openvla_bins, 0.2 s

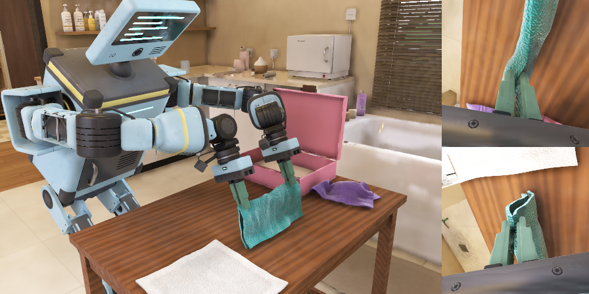R 59 152 971, 30 95 -1, -61 20 76, 6. L 209 102 1113, 31 95 -1, -62 21 75, 5. Base. Camera 1287, -3 -95 -31

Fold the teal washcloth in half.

118 136 141 120 130 121 16 118 136 141 122 130 122 0 128 128 128
